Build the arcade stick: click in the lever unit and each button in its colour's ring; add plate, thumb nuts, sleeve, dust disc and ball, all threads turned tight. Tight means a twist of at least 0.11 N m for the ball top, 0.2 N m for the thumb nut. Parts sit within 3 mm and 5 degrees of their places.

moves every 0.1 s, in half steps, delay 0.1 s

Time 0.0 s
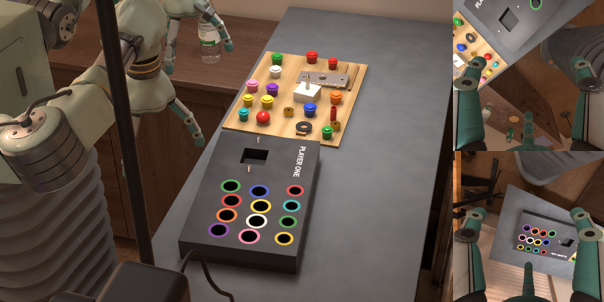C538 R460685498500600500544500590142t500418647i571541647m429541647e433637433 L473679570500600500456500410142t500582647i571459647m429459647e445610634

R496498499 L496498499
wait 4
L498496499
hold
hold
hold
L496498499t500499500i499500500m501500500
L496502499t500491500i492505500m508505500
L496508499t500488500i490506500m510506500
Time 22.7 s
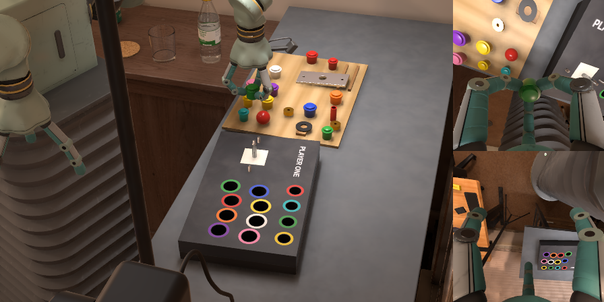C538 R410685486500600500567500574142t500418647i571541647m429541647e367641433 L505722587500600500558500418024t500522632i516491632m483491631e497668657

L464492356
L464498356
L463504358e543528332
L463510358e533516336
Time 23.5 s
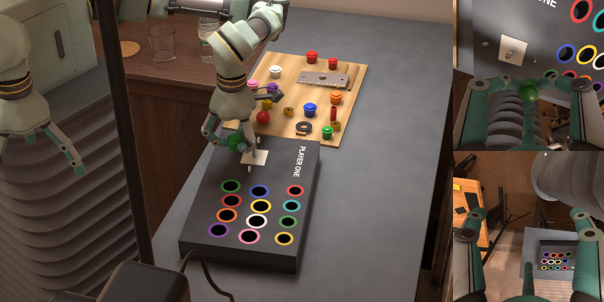C538 R410685486500600500567500574142t500418647i571541647m429541647e367641433 L494724541500600500558500418024t500522632i516491632m483491631e514680607

L486558449
L493544480
L496534495
hold
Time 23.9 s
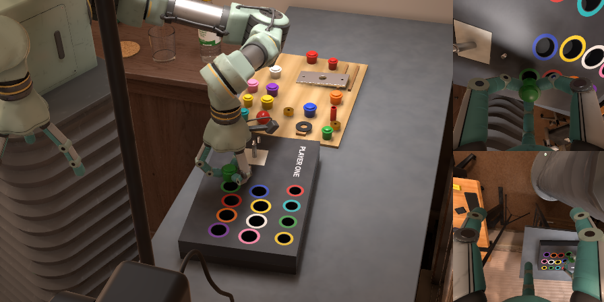C538 R409685486500600500567500574142t500418647i571541647m429541647e367641433 L491733530500600500558500418024t500522632i516491632m483491631e512685596

hold
hold
hold
Li493505495m507504496
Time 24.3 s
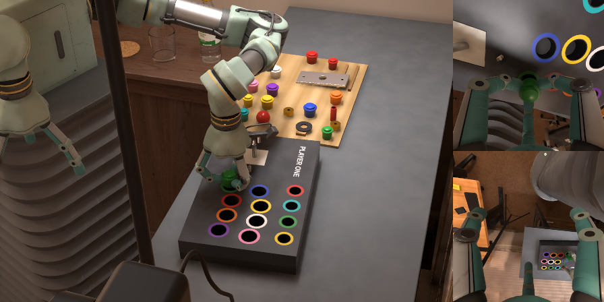C538 R410685486500600500567500574142t500418647i571541647m429541647e367641433 L491736530500600500558500418024t500522632i516491632m483491631e512687597

hold
L499498504
hold
hold
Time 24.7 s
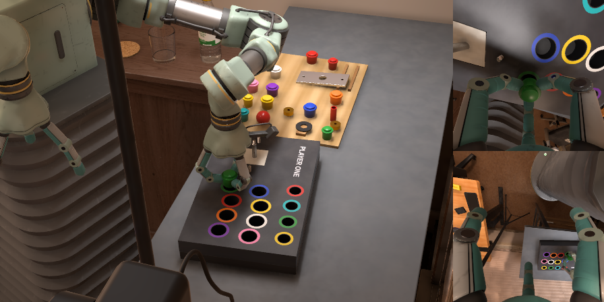C538 R410685486500600500567500574142t500418647i571541647m429541647e367641433 L491736530500600500558500418024t500522632i517491631m483491631e512687597

hold
L499496502
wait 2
L499502502t500497498i496502498m503502498
L500508503t500500499i499500500m501500500
L500516503t500502500i501499500m499499500
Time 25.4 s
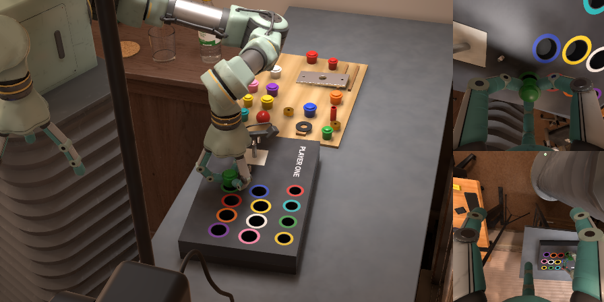C538 R410685486500600500567500574142t500418647i571541647m429541647e367641433 L492736530500600500558500418024t500522632i517491632m483491631e512687597

L499520502t500503500i502499500m498499500
L499516502t500504500i503498499m497498499
L497510500m497498500
Lt500501500i502499500
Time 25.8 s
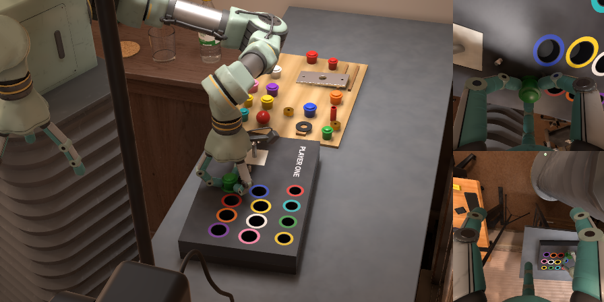C538 R410685486500600500567500574142t500418647i571541647m429541647e367641433 L492739530500600500558500418031t500526632i519490632m480489631e511689598

Li503499500m498499500
Li502498501m498499501
Lt500500501i502498501
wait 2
L499484502t500494500i496502500m504502500
